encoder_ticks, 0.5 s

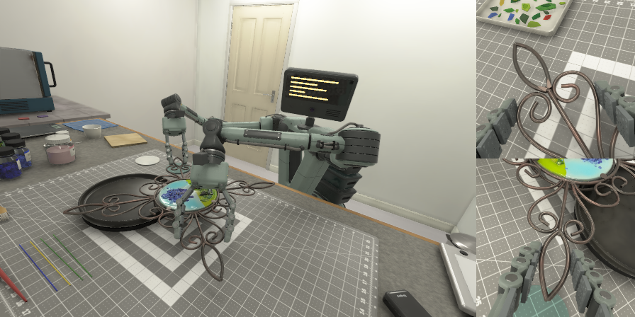R joints 80 22 -52 70 -80 86 -41, 657 19 75, 1 71 -71, 100 -4 -2, 35. L joints 119 42 -117 85 -112 97 102, 668 407 69, 27 65 -71, 92 -39 -1, 90. Torso joints 279. Camera 777 756 403, -41 -83 -39, -91 40 11
2962,2298,1461,2844,1139,3030,1583,35,3406,2527,712,3017,778,3151,3214,90,279

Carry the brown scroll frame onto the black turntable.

2995,2300,1465,2704,1122,3030,1519,0,3324,2336,737,2725,791,3048,3084,80,279
